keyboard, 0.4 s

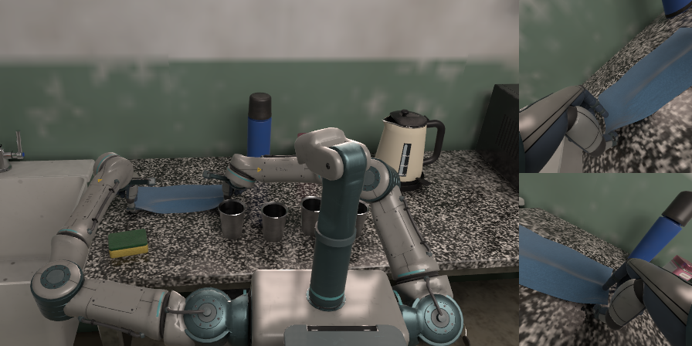R -73 773 1151, -21 97 12, 3 -11 99, 13, tips 15 25 122, 16 70 123, 7 35 85, -9 30 73, -18 31 65. L -333 775 1121, -1 99 11, 10 11 -99, 14, tips 15 -24 122, 15 -70 123, 7 -35 85, -8 -30 74, -18 -32 65. Camera 804, 2 51 86, 100 -3 0

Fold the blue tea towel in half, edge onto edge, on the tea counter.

R> d1 r7 s13 k3 z4 ring 0 1 3 little 0 1 1 L> d1 r7 s14 k2 z3 ring 0 -2 2 little 0 -1 4
